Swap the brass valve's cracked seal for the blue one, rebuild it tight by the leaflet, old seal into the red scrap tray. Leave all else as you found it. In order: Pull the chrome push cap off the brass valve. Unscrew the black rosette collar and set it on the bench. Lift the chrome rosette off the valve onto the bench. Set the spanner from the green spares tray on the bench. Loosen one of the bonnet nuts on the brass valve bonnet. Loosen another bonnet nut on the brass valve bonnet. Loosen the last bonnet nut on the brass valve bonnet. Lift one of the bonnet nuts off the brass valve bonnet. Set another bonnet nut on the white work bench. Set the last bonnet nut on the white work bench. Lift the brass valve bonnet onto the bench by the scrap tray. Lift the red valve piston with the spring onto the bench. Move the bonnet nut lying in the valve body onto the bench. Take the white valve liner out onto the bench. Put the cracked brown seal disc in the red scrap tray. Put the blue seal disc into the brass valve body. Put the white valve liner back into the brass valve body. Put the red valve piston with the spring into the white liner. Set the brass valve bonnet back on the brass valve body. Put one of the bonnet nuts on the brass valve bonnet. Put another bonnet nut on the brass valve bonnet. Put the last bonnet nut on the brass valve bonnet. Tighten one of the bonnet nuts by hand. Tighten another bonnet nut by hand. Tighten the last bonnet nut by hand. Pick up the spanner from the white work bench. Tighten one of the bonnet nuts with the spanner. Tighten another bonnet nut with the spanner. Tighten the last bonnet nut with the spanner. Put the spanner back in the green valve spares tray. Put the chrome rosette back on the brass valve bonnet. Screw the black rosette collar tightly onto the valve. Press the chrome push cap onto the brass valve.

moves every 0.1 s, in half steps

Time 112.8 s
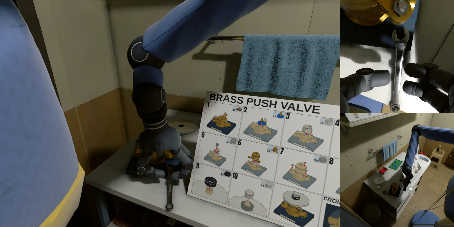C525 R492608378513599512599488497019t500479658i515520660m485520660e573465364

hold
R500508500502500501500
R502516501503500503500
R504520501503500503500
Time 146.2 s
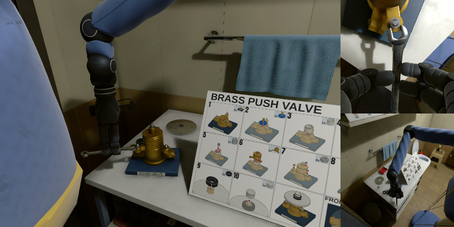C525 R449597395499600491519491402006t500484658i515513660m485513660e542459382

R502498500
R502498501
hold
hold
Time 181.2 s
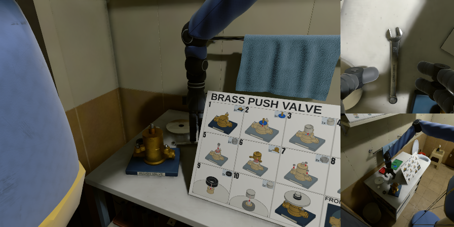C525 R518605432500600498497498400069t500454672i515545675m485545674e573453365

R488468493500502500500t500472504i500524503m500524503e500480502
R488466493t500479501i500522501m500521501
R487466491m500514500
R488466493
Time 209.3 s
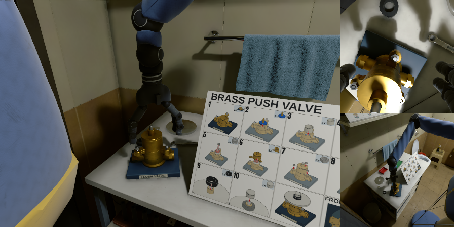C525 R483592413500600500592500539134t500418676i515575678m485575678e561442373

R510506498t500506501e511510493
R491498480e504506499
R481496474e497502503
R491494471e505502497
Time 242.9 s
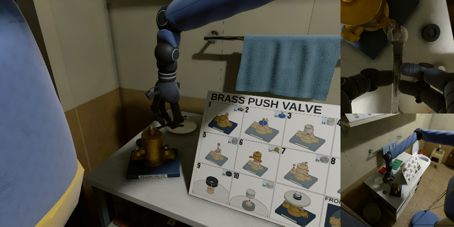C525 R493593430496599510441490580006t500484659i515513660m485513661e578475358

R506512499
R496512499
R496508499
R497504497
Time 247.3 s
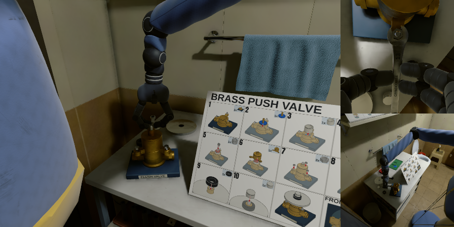C525 R476597433490599501401490489006t500485659i515513661m485513661e563468370

R469496491500444500500e468480522
R470496489502444500500e472478519
R471496484502442500500
R475496481500444500500
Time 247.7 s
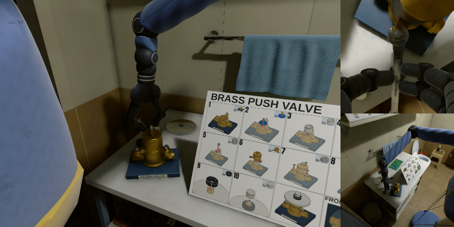C525 R470597430490599497415490449006t500485659i515513661m485513661e557463375

R479498482500454500500
R486498487500466500500
R494498493500482500500
hold
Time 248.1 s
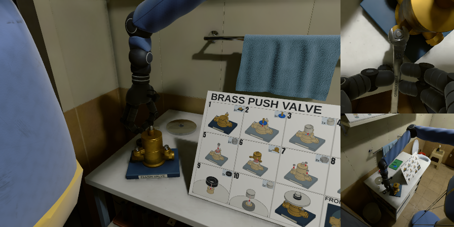C525 R467597427492599494431490428006t500485659i515514661m485513661e553461377

hold
hold
R500498500500502500500
R500498500500504500500
R500498500500504500500
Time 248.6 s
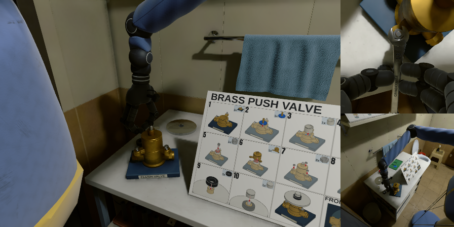C525 R467597427491599494430490429006t500485659i515514661m485513661e553461377

R498498500
R494498501
R492498502
R490496502
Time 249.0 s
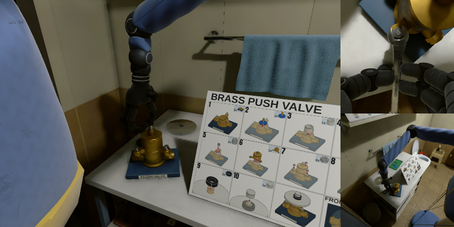C525 R466597428491599494429490430006t500485659i515514661m485513661e553461377

R487496505
R487496505
R488496503
R492496502
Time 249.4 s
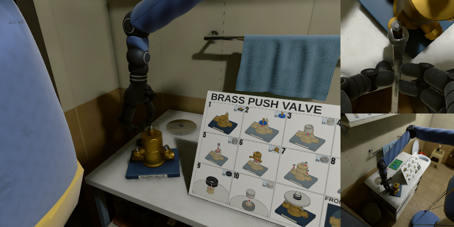C525 R464596429491599494429490430006t500485659i515513661m485513661e551461378

hold
hold
R494492501
R492486502t500507495i500493496m500493496
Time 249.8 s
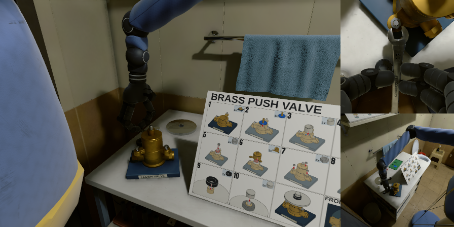C525 R464596429491599494429490430006t500485658i515513661m485513661e551461378

R499478502500498500500t500506496i500494497m500494496
R508474500500496500500t500505497i500495497
R519478502502492500500m500495497e506478501
R525488502501490498500t500504497i500496497
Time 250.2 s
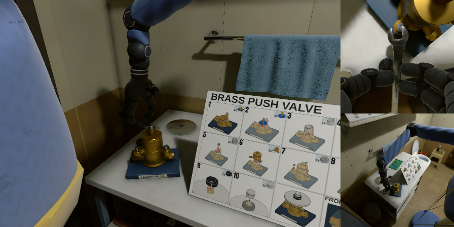C525 R467591430492600495432491427006t500485658i515513661m485513661e552457378

R527492502500490498500
R527490502500490500500t500504498i500496498
R528488504500490500500m500496497
R528490504500490498500i500497498
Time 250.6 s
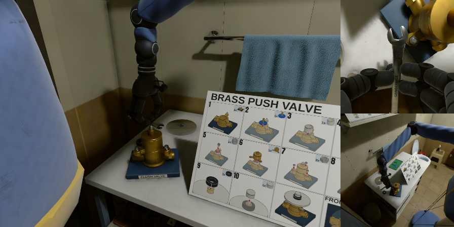C525 R473590431493600494438491422006t500484658i515513661m485513660e555454376

R528492504501490498500t500504498m500496498
R527492502501490498500
R529492501500488498500
R534494504500488498500t500503498
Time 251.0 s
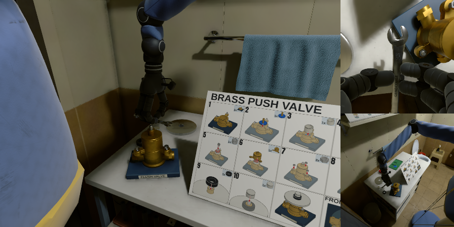C525 R480589432494600494445492417006t500485658i515513661m485513661e558451375

R540494505502486500500
R542496504502486500500
R542498504501486498500
R542498504501484498500e511488493
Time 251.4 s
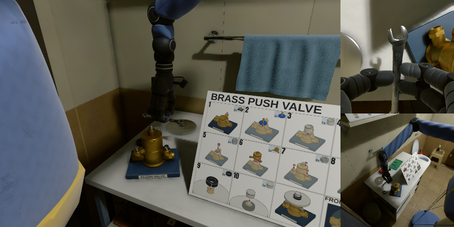C525 R490589433496600494454493411006t500484658i515513660m485513661e562449373

R548498503501482498500e517482492
R555498505502482500500
R558516502502480500500
R553538499501476498500
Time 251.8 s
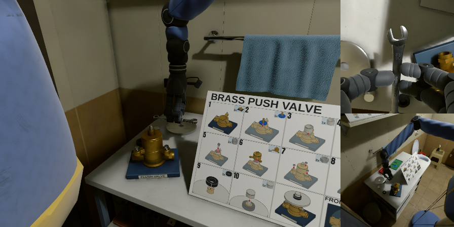C525 R502592434497600495468494405006t500484658i515513660m485513661e566446370

R549552498503476497500
R547556499503476497500
R545556497503478497500
R539552499504480499500
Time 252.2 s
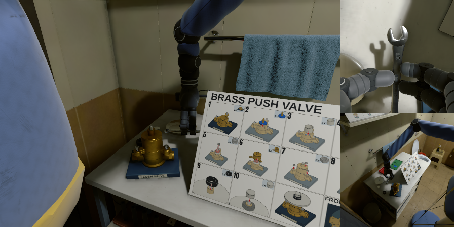C525 R513605434500600496486496401006t500484658i515513660m485513661e568452369

R534546498502482500500e510540491
R526542498502484500500e512548489
R514538497e506548492
R504528499e498530499
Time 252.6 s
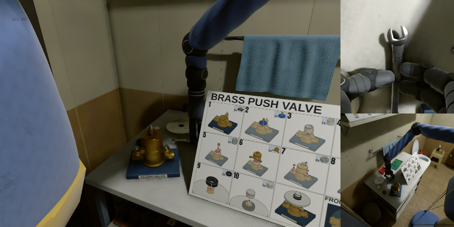C525 R518614434500600497495497400006t500484658i515513660m485513661e570460367

R498520499e494522501
R496512499t500503499i500498499m500497499e493516504
Rt500501500i500499500m500499500e495512503
Rt500499500i500501500m500501500
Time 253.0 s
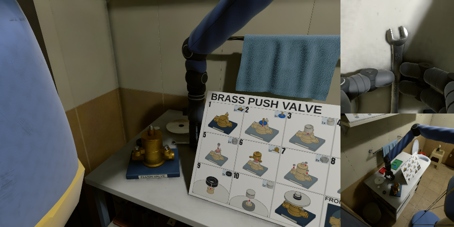C525 R518617434500600497494497400006t500484659i515513660m485513660e569462367

Rt500498499i500503500m500503500
Rt500496499i500504500m500504500
Rt500495500i500505500m500505500
Ri500505500m500506500
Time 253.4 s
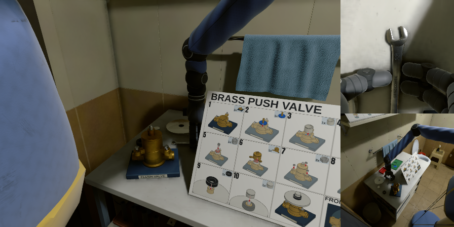C525 R518617434500600497494497400015t500479658i515517660m485517660e569463367

Rm500504500
hold
hold
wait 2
R498478499
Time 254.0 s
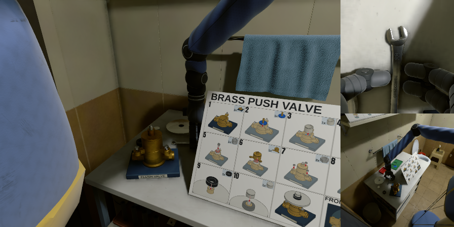C525 R518617434500600497494497400019t500478658i515520660m485520660e569463367

R498458499t500497501i500503500m500503500
R495452497t500488502i500512500m500512500
R492456494500498500500t500483505i500520508m500520508
R490462492t500481513i500519515m500519515
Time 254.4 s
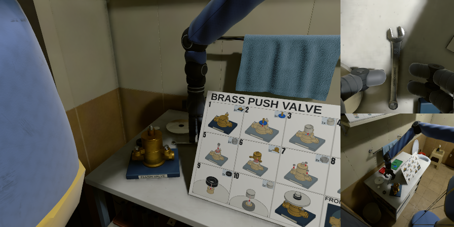C525 R518608433500600498495498400040t500468661i515531663m485531663e572457366

R488466493t500474516i500524515m500524515
R486468493t500472511i500525509m500525509
R486466493500498500500t500472505i500524503m500524503
R488466493t500479501i500521501m500522501
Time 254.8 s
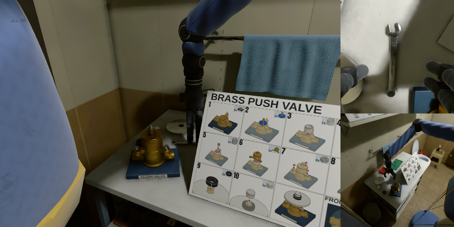C525 R515601432500600498496498400104t500435677i515561678m485561678e573452365

R489466490i500514500e500476502
R489466490e500478500
R487466491500498500500
R488466493
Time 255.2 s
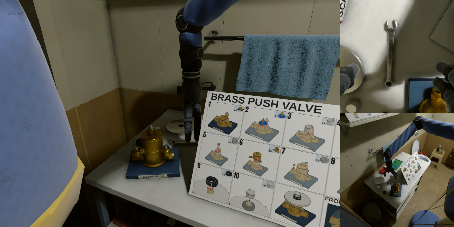C525 R513595430500600498497498400129t500423677i515575678m485575678e574447364

R488464493
R487466491
R487466491500498500500
R485464491
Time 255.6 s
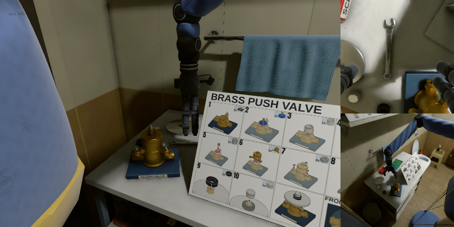C525 R511587428500600499498499400130t500423677i515575678m485575678e575442363

R486464493
R485468491
R487468491500498500500
R485470489
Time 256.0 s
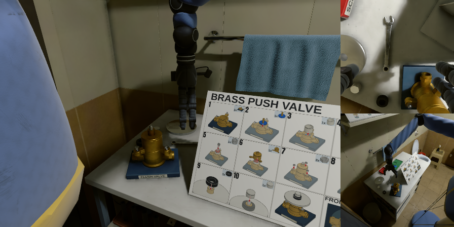C525 R509581427500600499499499400130t500423677i515575678m485575678e576438362

R483472488e494480501
R483476488e491486504
R480476486500498498500
R480480484500498500500
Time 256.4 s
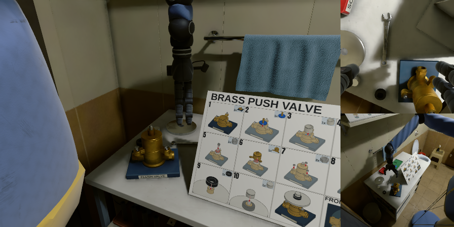C525 R505575424500600499499499400130t500423677i515575678m485575678e575434362

R478484485
R475488483500498500500
R473490482
R472492480
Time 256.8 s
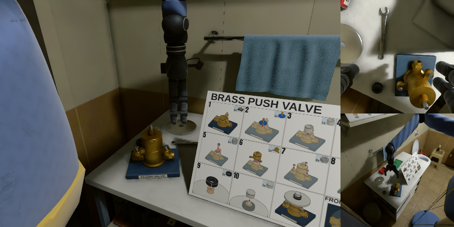C525 R501573421500600499501499400130t500423677i515575678m485575678e574433362

R472494478
R472496478500498500500
R470498479
R470498479
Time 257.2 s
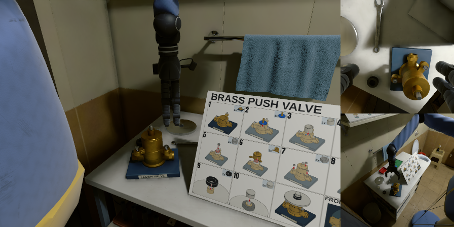C525 R495572416500600500502500400130t500423677i515575678m485575678e573433364

R470498479
R472498478500498500500
R472498478e491498506
R472496478
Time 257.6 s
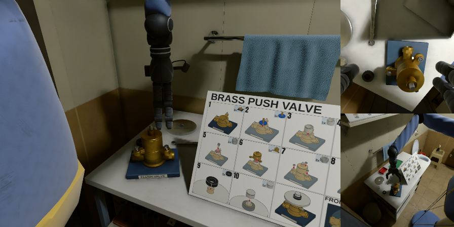C525 R489573412500600500502500400130t500423677i515575678m485575678e571433365

R472496480500498500500
R473498482
R475498481
R477498483
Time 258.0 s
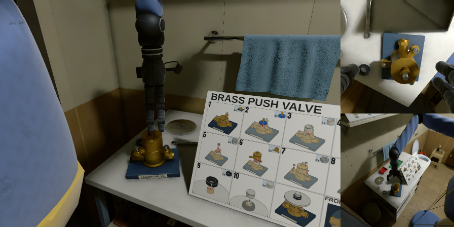C525 R484572408500600500503500400130t500423677i515575678m485575678e569433367

R477498483
R478498485500498500500
R480498486
R487498491
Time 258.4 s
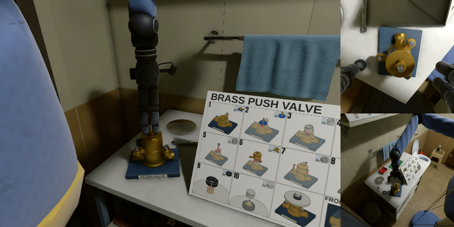C525 R480572405500600500504500400130t500423677i515575678m485575678e567434368

hold
hold
R498514500500502500500
R496532501
